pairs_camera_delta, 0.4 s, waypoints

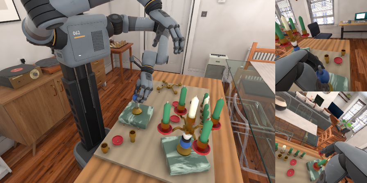R 118 -182 596, 1 85 53, 75 34 -57, 96, tips 17 -13 122, 29 106 123, 6 107 125, -18 107 121. L -4 31 748, -43 84 34, -31 -49 82, 33, tips 17 -20 123, 26 -70 125, 6 -69 124, -14 -43 56. Base. Camera 567, -1 -85 -53

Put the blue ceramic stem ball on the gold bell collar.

R: position x=+0 y=+0 z=+0 | L: position x=+1 y=+36 z=+22 rotation rx=+0.0 ry=+0.0 rz=-0.1 grip=-15 thumb thumb_x=+3 thumb_y=-24 thumb_z=-6 index index_x=-1 index_y=+12 index_z=-3 middle middle_x=+0 middle_y=+13 middle_z=-5 ring ring_x=+0 ring_y=+0 ring_z=+0 | base forward=+0 left=+0 turn_left=+0.0
